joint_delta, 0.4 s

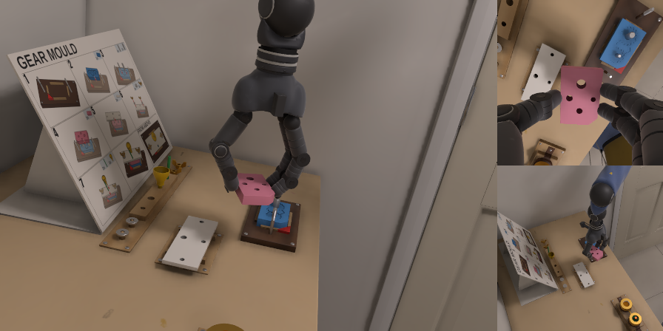R joints 109 40 -121 107 -68 9 -72, 746 -243 945, 0 1 -100, -68 -73 -1, 49, tips 0 -36 176, 15 35 178, -15 35 178. Torso joints 718. Base. Camera 438 355 1243, 44 -81 -38, -84 -52 16

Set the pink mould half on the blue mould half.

R489577489478488480622485t500511498i500491498m500492499 T501 B500500500
